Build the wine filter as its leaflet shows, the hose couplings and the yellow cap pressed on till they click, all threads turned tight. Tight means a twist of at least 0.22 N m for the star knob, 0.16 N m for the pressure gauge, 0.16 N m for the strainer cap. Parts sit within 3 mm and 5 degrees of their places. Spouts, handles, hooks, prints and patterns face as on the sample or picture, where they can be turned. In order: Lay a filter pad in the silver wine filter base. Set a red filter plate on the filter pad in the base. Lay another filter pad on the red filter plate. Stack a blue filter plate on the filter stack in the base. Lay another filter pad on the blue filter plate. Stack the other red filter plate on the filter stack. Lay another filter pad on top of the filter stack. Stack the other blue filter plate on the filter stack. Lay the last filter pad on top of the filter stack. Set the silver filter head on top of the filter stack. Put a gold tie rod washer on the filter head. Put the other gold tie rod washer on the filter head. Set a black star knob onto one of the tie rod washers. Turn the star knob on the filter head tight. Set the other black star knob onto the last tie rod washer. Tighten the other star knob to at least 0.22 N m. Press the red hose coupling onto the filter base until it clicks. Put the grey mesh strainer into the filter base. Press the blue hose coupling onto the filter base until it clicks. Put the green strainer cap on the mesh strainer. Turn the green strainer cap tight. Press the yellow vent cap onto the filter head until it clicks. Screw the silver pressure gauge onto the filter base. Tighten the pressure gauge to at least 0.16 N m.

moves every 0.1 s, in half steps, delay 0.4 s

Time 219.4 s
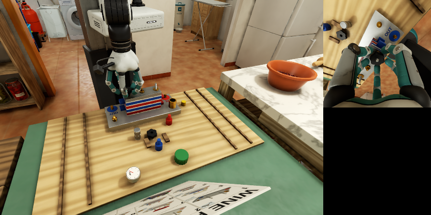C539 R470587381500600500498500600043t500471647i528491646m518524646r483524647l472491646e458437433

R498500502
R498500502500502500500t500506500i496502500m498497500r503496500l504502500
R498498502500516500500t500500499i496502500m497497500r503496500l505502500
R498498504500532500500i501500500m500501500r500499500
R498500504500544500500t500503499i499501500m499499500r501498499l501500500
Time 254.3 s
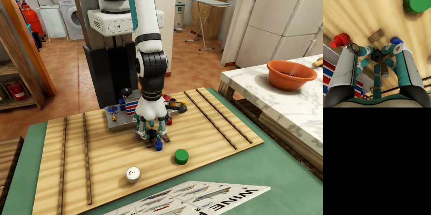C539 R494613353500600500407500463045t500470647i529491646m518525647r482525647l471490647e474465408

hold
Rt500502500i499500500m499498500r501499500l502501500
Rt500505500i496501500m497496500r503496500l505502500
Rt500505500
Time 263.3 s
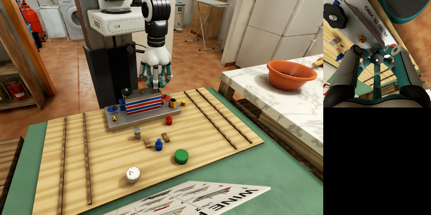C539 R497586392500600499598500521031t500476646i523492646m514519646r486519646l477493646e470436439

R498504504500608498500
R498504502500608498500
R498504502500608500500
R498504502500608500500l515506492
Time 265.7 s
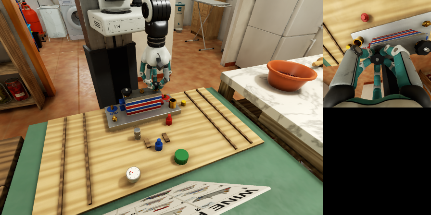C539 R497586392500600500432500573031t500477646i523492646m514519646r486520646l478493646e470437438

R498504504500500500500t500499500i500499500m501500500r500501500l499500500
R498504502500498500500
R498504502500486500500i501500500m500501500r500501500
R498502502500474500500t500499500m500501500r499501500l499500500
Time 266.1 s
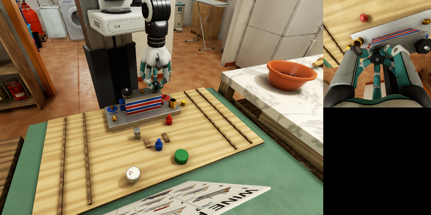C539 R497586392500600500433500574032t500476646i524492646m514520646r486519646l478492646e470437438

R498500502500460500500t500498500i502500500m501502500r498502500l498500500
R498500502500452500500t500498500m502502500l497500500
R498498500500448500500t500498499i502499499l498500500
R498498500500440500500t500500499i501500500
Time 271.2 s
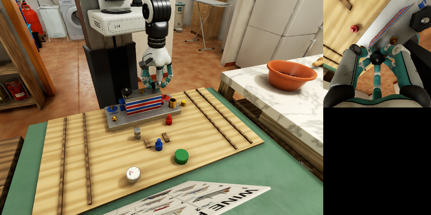C539 R497587392499600500483500599034t500473647i526491647m515521647r487520647l476493647e470437438

R498498502500592500500t500508497i489503496m495491496r504491496l512502495
R496498502500600500500t500509496i488503494m494490495r505490495l513503494
R496498502500604500500t500510495i486504493m494489494r506489494l515503492
R496498502500606500500t500511495i485504493m493488494r507488494l517504492
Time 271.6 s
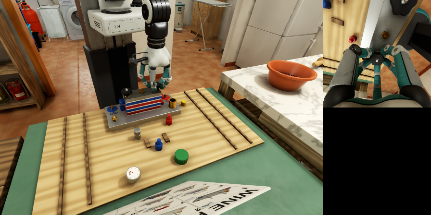C539 R497587392500600500527500596032t500475646i524493646m513519646r487519646l477493646e470437438

R496498502500606500500m493488493r507488493
R496498502500606500500t500511495
R496498502500604500500
R496498504500604498500
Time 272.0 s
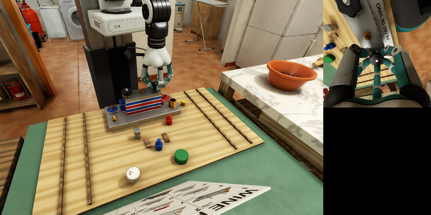C539 R497587392500600500586500550031t500475646i523493646m513519646r487519646l477493646e470437438

R496498504500606498500
R496498504500606500500
R496498504502606500500
R498498504502604500500i485503493r506487493
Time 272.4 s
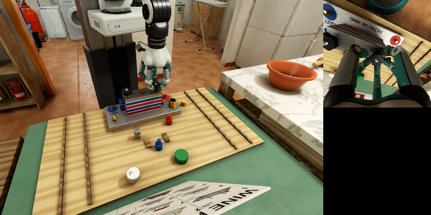C539 R497587392500600500596500473031t500475646i523493646m513519646r487519646l477493646e470437438

R498498504500604500500
R498498504500606500500
R498498504500606498500
R498498504500606500500
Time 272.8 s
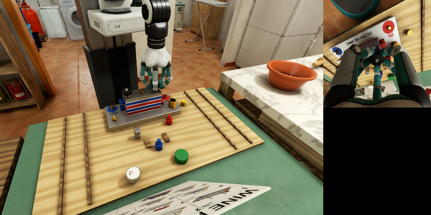C539 R497587391500600500547500412031t500475646i523493646m513519646r487519646l477493646e470437438

R498498504500606500500
R500498504500604500500
R500498504500604500500i485502493m494487493r505487493
R500498504500606500500
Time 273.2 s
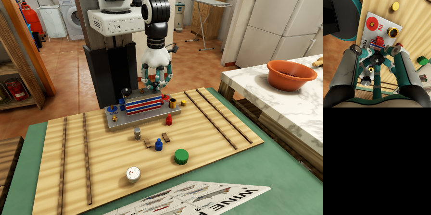C539 R497587391500600500470500405031t500475646i524493646m513519646r487519646l477493646e470437437

R500498504500606498500
R500498504498604498500
R500498502500598500500
R500498502500582500500
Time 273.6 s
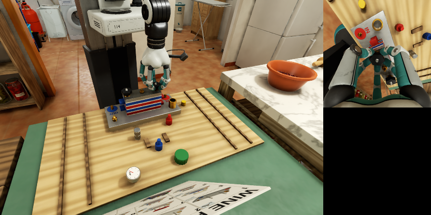C539 R496587392499600500411500455031t500475646i524493646m513519646r487519646l477493646e470437437

R500498502500566500500
R500498502500556500500
R500498502500552500500
R500498502500546500500
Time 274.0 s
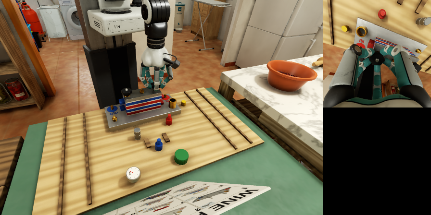C539 R496587392500600500404500528031t500475646i524493646m514519646r487519646l477493646e470437437

R500498500500538500500
R500498500500520500500
R500498500500506500500m493488494r504487495
hold
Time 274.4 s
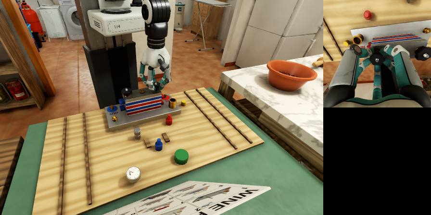C539 R497587392500600500424500565031t500475646i524492646m514519646r487519645l477493646e470437437

hold
Rt500506498i492501497m497494497r502493497l509502496
R498498500500496498500t500501500i499500500m500500499r500500499l501500500
Rt500499500i501500500m500501500l499500500
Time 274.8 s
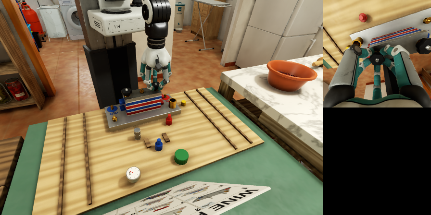C539 R497587392499600500434500575031t500475646i524492646m514519646r487519646l477493646e471437437

R498498500500496500500r499500500
R498498502500486500500t500499500m501500500r499500500l500500499
R500498502500472500500i501499500m501500500r499501500l499500500
R498498500500460500500t500498499i502498499m502501499r499502499l498499499
R498498500500450500500
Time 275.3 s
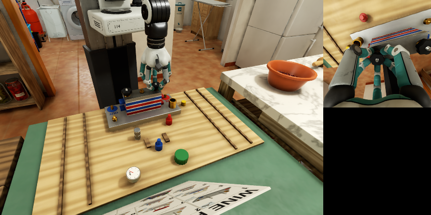C539 R497587392500600500433500574034t500474647i525493647m514520646r487520646l476493647e470437437

R498498500500446500500t500499500r499501500l499499500
R498500502500442500500
R498500502500426500500i500500501m501501501r499501501l499500501
R498498502500408500500r499501501l498500500
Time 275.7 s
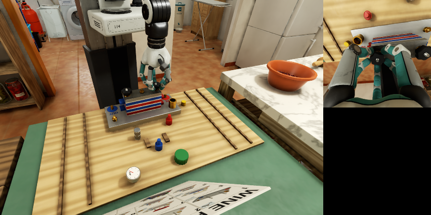C539 R497587392500600500420500560037t500473646i527492647m515521646r485521646l475492646e470437437

R498498500500398500500
R498498500500396500500r499501500
R498498500500396500500t500499500m500501500
R498498500500394500500
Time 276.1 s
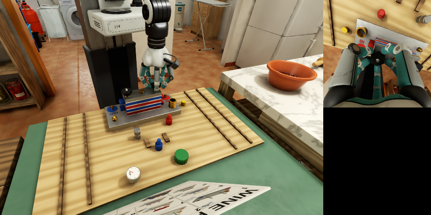C539 R497587392499600500401499516039t500472646i528491646m516522646r484522646l474491646e471437437

R496498500500394500500l500499500
R496498502502396500500
R498500502502396500500
R498500500500394500500
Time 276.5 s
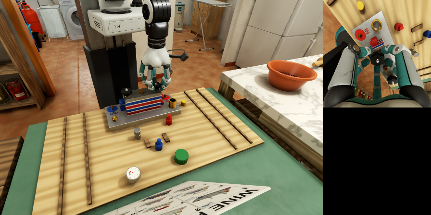C539 R497587392499600500419499442041t500471646i528491647m517523646r484523646l472491646e471437438

R498498500500394500500
R498498502500396500500
R498498500500396500500
R498498500500394500500
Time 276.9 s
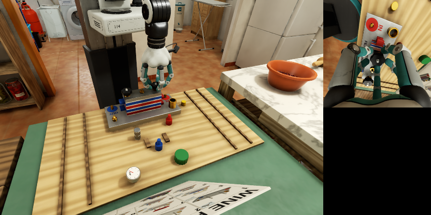C539 R497587392500600500485500401042t500471646i528491647m517524646r483523646l472491646e470437438

R498498500500394500500
R498498500500396500500
R498498500500396500500
R498500502500396500500
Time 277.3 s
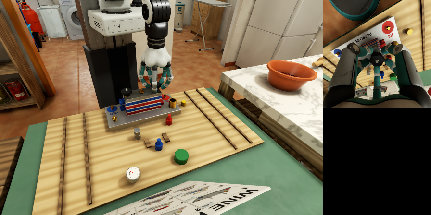C539 R497587392500600500561500421042t500471646i528491647m517524646r483523646l472491646e470437438

R498500502500396500500
R498498502500394500500
R498498500500394500500
R498498500500396500500
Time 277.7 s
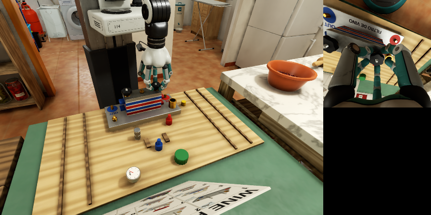C539 R497587392500600500599500488042t500471646i528491647m517524646r483523646l472491646e470437438

R498498500500398500500
R498498500500402500500
R498498500500416500500
R498500502500434500500
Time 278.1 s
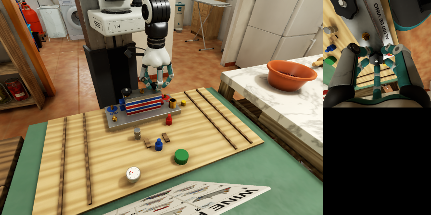C539 R497587392500600500578500563042t500471646i528491647m517524646r483523646l472491646e470437438

R498500502500444500500
R498498500500448500500
R498498500500454500500
R498498500500464500500
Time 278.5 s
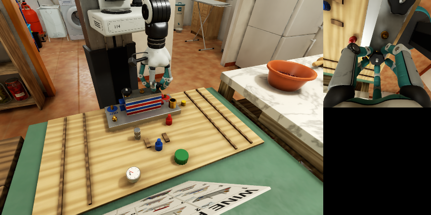C539 R497587392500600500517500599042t500471646i528491647m517524646r483523646l472491646e470437437

R498498502500480500500
hold
hold
hold
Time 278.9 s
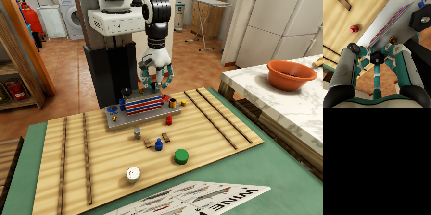C539 R497587392500600500477500597042t500471646i528491647m517524646r483523646l472491646e471437437

R496500500500498498500t500503500i496501500m498498500r501498500l503501500
Rt500504500i495502500m498497500r502496500l504502500
R498498500t500504500i495502500m498496500
R498498500500502500500t500499500i499500499m498496500r503496500l504502500
R498498502500516500500t500499500i500500499m497496500r503497500l504501500
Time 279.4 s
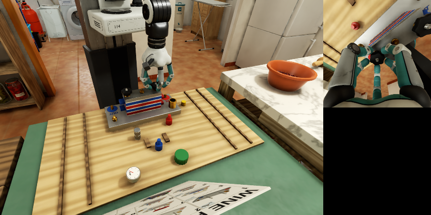C539 R497587392499600500468500595042t500471646i528491647m517524646r483523646l472491646e471437438

R498498502498532500500t500501500i498501499m499500500r501500500l501500500
R498498500498544500500t500506498i491503497m496496497r503495497l506502497
R498500500500550500500t500510496i485505494m493491494r506490494l512503494
R498500500500554500500t500512495i482506492m490487492r509487492l517504492
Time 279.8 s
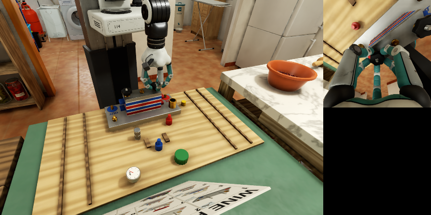C539 R497587392500600500468500595035t500473647i525492647m515520647r485520646l475492647e470437437

R498498500500560500500l516504492
R498498502500576500500t500508496i486504493m493490494r507489494l514503493
R498498502500592500500t500507497i488503495m495492496r505491496l511502495
R498498502500600498500i488504494m494492495r505490495l512502494
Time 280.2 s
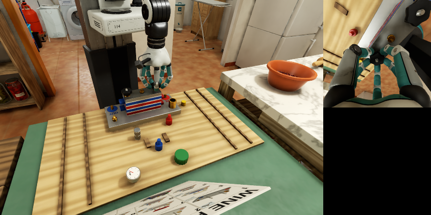C539 R497587392500600500498500600032t500475646i524492647m514519646r487519646l476493646e470437438

R498498500500604498500t500509496i486504493m493490494r507489494l514503493
R496498500500606500500t500510495i484505492m492489493r508488493l515504492
R496498502500606500500t500511495r508487492l516504492
R496498502500604500500
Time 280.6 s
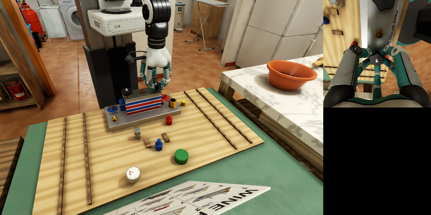C539 R497587392499600500552501585031t500475646i523492647m513518646r487519646l476494646e471437438

R496498502500604498500
R496498502500606498500
R496498504500606500500
R496498504502606500500
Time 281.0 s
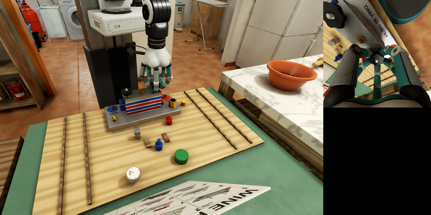C539 R497587392500600499598501522031t500475646i523493646m513519646r487519646l476494646e471437438

R496498504500606500500
R498498504500604500500
R498498504500604498500
R498498504500606498500
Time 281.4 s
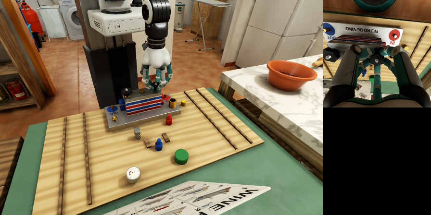C539 R497587392500600499584500446031t500475646i523493646m513519646r487519646l476494646e471437437

R498498504500606500500
R498498504500606500500
R498498504500606500500i483503491l516504492
R498498504500604500500
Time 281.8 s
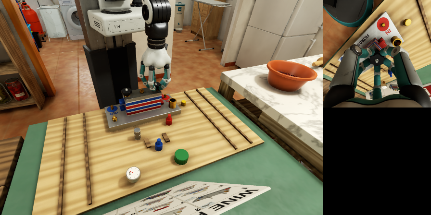C539 R497587392500600500520500402031t500476646i523493646m513519646r487519646l476494646e470437437

R498498504500604500500
R498498504500606498500
R500498504500606498500
R500498504500604500500
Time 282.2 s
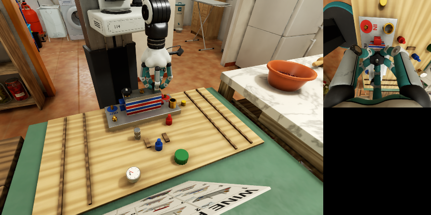C539 R497587392500600500443499418031t500476646i523493646m513519646r487520646l476494646e471437437

R500498502500598500500
R500498502500582500500
R500498502500566500500
R500498502500558500500
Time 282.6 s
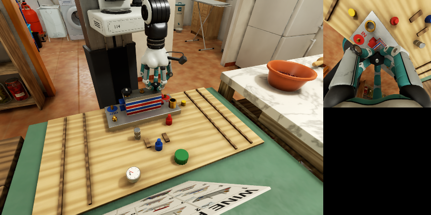C539 R497587392500600500401500483031t500476646i523493646m514519646r488520646l477494646e470437437

R500498502500552500500
R500498502500544500500
R500498502500536500500
R498498502500522500500
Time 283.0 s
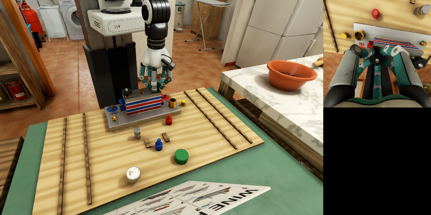C539 R497588392500600500411500545031t500476646i523493646m514519646r488520646l477494646e471437437

Ri482505491m491489494l515503493
Rt500508496i485505492m492491495r506488494l513503494
Rt500507497i487504494m493493496r505490495l511502495
Rt500506497i489503495m495494496r504492496l509502496
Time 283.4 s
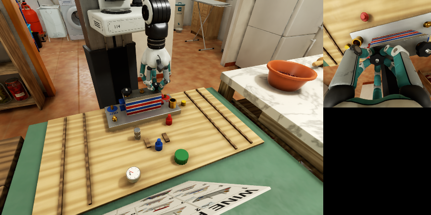C539 R497588392500600500431500573031t500476646i523493646m514519646r488519646l477494646e471437437

Rt500502499i496501499m498498499r502497499l503501499
R500498502500498500500t500501500i500499500m501500500r500501500l500501500
Rt500499500l499500500
R498498500500496498500i500500499m500501500r499501500
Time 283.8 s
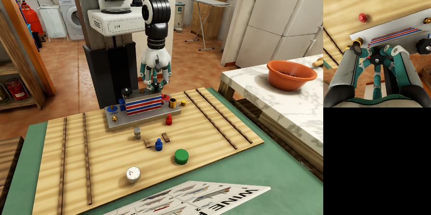C539 R497588392499600500434500575032t500475646i524493646m514519646r487519646l476494646e471437437

R498498500500486498500i500500499l499500499
R498498502500472500500t500498500i502499500m501502500r498502500l498499500
R498498502500460500500i502499500l498499500
R498498500500450500500
R498498500500446500500m501501500r499501500
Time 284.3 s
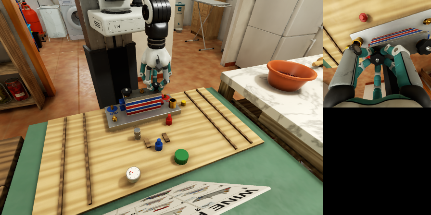C539 R497587392500600500432500574035t500473646i526492647m515520647r487521646l475494647e470437437

R498500500500442500500m501501500r498501500l499499500
R498500500500426500500t500499500m501501500l499498500
R498498500500408500500m501501500
R498498502500398500500i500499500
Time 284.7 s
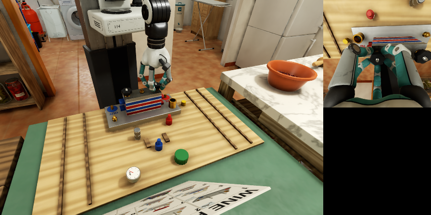C539 R497587392500600500414500551039t500472646i528492647m516522647r485523646l473493646e470437437

R498498502500396500500
R498498500500396500500
R498498500500394500500
R498498500500394500500
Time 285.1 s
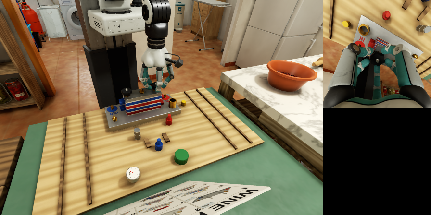C539 R497587392500600500400500497042t500471646i528492647m517523647r483524646l472491646e471437437

R498498500500396500500
R498500500500396500500
R498500502500394500500
R498498502500394500500
